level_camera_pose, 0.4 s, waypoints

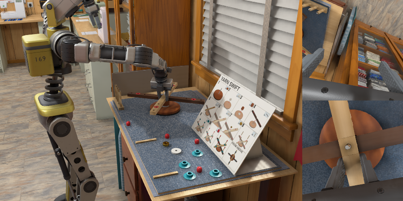R 51 689 1671, 8 96 25, 95 0 -32, 29. L -335 341 2002, 23 97 11, -43 0 90, 110. Base. Camera 778, -1 39 92, 100 2 0
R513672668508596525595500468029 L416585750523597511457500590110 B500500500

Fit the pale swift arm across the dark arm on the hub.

R513673668508596525595500468000 L417585750523597511457500590110
